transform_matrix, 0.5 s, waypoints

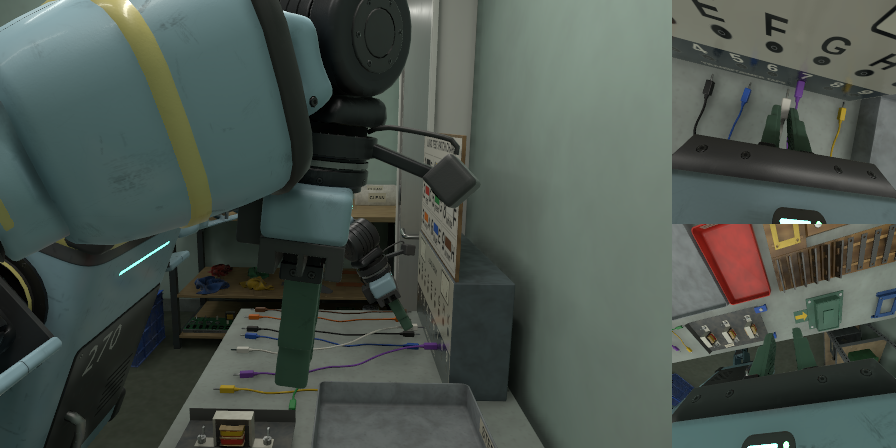R 397 -347 354, -12 1 -99, -1 -100 -1, 25. L 554 356 93, 51 -1 -86, 1 -100 1, 11. Base. Camera 433 -666 508, -3 98 -19, 100 3 0
right matrix: 0.993 -0.011 -0.120 0.397 -0.010 -1.000 0.009 -0.347 -0.120 -0.007 -0.993 0.354; gripper: 0.025
left matrix: 0.862 0.013 0.507 0.554 0.017 -1.000 -0.005 0.356 0.507 0.013 -0.862 0.093; gripper: 0.011
base: 0.000 0.000 0.000

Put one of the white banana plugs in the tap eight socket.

right matrix: 0.993 -0.011 -0.118 0.398 -0.009 -1.000 0.010 -0.347 -0.119 -0.008 -0.993 0.354
left matrix: 0.860 0.005 0.511 0.565 0.014 -1.000 -0.014 0.285 0.510 0.019 -0.860 0.064; gripper: 0.000
